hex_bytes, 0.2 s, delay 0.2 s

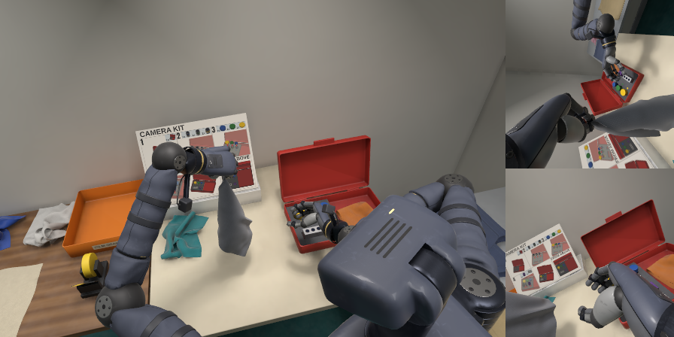R 73 775 676, -84 47 27, 31 0 95, 40, tips 15 20 124, 21 74 125, 4 75 125, -13 75 122, -28 76 110. L -118 579 671, -8 76 64, -99 0 -12, 0, tips 13 -51 122, 23 -53 127, 2 -49 126, -13 -47 122, -28 -49 109. Base. Camera 977, -4 64 76, 100 7 0

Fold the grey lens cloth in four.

800800800800800800951800800800800800800800800800800800800800800800800800800800800800FFF800800800800800800800800800800800800800800800800800800
